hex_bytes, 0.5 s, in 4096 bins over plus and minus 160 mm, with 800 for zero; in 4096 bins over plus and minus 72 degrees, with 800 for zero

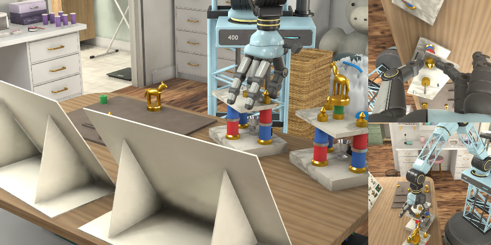R 214 489 1584, 0 100 -1, -72 0 -69, 27, tips 0 -26 175, 30 107 170, 0 24 177, -30 108 170. Camera 659, -1 34 94, 100 2 0

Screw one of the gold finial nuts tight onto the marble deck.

7FE8038187FE7FF321F2A80083F8158008AD7728007AF80F8008A9777
